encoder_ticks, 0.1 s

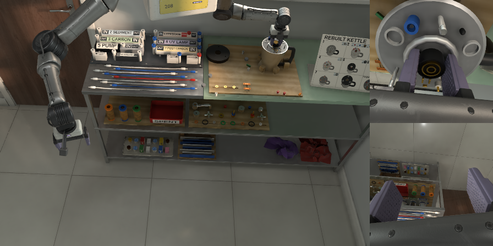R joints 33 62 -36 82 67 -87 8, 490 -538 364, 0 0 -100, 0 -100 0, 94. L joints -33 3 71 99 31 -90 95, -47 590 193, 0 0 -100, 29 96 0, 34. Torso joints 694. Base. Camera 1278 -337 1456, -57 17 -80, 26 97 2
2424,2756,1639,2978,2812,1057,2142,94,1677,2077,2861,3176,2404,1026,3128,34,694,0,0,2048

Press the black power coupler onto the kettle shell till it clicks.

2426,2758,1639,2978,2813,1055,2141,94,1684,2073,2855,3156,2397,1050,3123,28,692,0,0,2048
